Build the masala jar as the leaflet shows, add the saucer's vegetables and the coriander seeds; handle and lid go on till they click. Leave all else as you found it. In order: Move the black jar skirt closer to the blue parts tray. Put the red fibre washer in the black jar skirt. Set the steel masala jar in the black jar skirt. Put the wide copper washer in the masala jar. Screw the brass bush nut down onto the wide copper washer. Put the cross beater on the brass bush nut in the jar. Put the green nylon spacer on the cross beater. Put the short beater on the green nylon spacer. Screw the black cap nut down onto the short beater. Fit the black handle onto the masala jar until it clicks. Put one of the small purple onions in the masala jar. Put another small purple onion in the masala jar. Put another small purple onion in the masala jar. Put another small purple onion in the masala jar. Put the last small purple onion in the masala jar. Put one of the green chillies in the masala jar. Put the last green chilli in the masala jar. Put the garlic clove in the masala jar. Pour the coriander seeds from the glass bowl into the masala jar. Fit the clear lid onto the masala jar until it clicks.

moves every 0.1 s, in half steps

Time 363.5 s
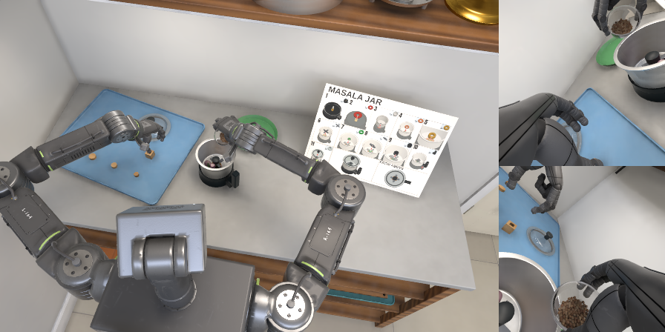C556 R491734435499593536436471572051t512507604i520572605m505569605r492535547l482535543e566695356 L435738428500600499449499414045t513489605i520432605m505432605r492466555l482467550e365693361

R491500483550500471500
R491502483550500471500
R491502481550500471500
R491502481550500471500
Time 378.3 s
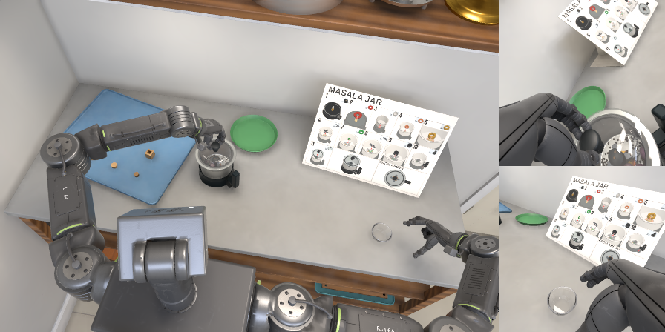C556 R628742350450587501502500600081t513491603i520588605m505588605r492534555l482533550e601692274 L484733425504600499428502431022t512479604i520444605m505446604r491464547l481465542e395691382

L498516498t504468487m499513495
L498508498t501484496i499508498m500507498
L496498498t500501500i500500501m501500500
L496480500i500499500m501499500
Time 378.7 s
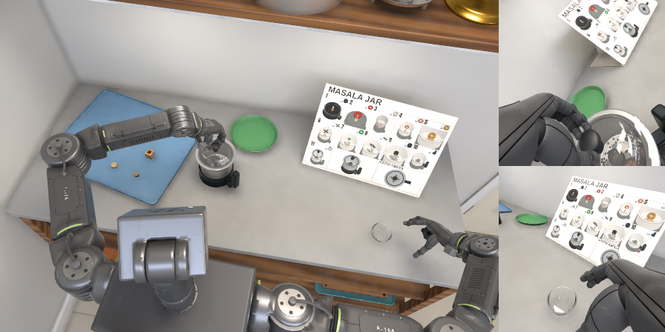C556 R628742350450587501502500600081t513491603i520588605m505588605r492534555l482533550e601692274 L484732425504600498428502431023t512480605i521443606m505445604r491464547l481465542e395691382

L494460496t500501500i500498500m500498500
L483436487t500501500i500498499m500498500
L468418474t500502500i500497500m500497500
L446410460t500508500i499492500m500491501r500502503l501502502
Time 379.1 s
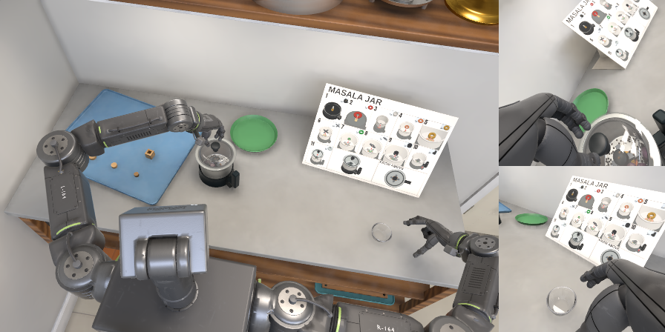C556 R628742350450587501502500600081t513491603i520588605m505588605r492534555l482533550e601692273 L482725423504600498428501431028t512482605i521441605m506443605r491464547l481465542e393688381

L431406451t500507500r500501503l501501504e440458466
L429412449t500505500m500493501r500501504
L437426454m500497500l500500505
L458450467r501502503
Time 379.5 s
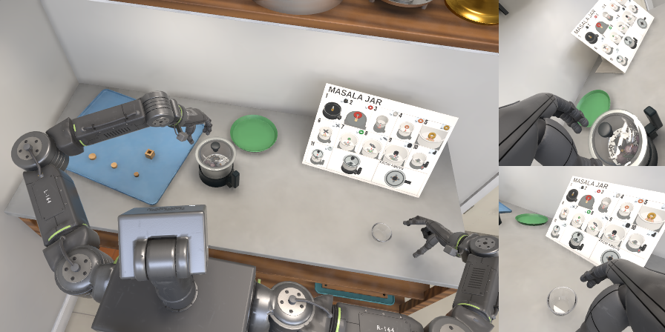C556 R628742350450587501502500600081t513491603i520588605m505588605r492534555l482533550e601692273 L472711416504600499428502431042t512488605i520434606m506434606r491465551l482467547e383682375

Lr501502503l500501503
Lt500499500r500501503l500500501
Ll500500501
hold
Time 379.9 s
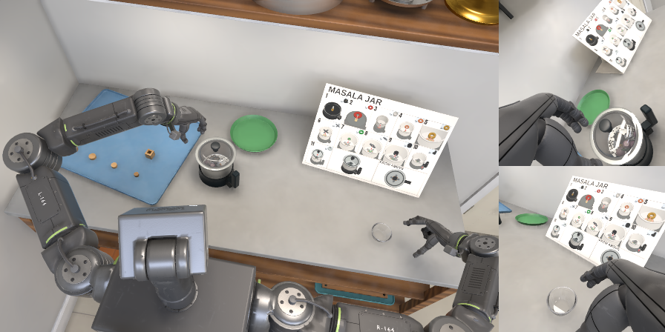C556 R628742350450587501502500600081t513491603i520588605m505588605r492534555l482533550e601692274 L469708414504600498428501431042t512488605i520434606m506434605r492467554l482467549e381681374

L496498498r500500501
hold
R498498498
hold
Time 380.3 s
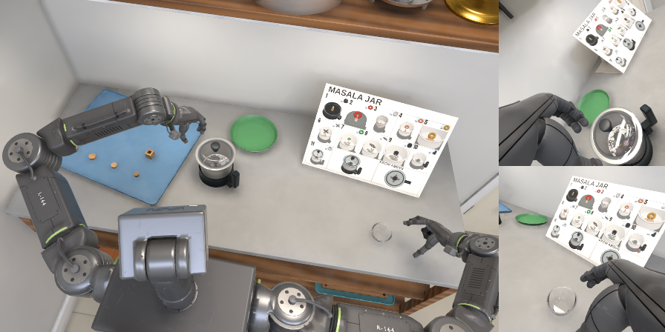C556 R628742350450587501502500600081t513491603i520588605m505588605r492534555l482533550e601692273 L469707414503600498428501431042t512488605i520434606m506434605r492467555l482467550e381681374

hold
hold
hold
hold
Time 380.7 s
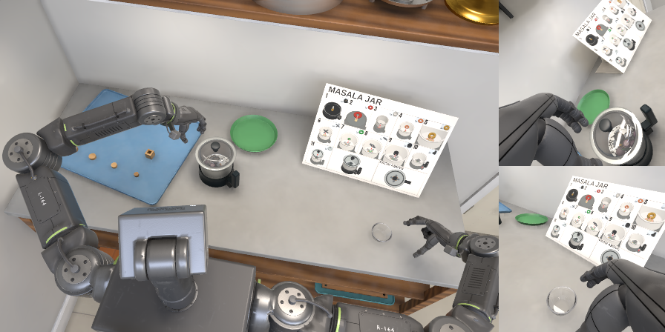C556 R628742350450587501502500600081t513491603i520588605m505588605r492534555l482533550e601692273 L469707414503600498428501431042t512488605i520434606m506434605r492467555l482467550e381681374

done
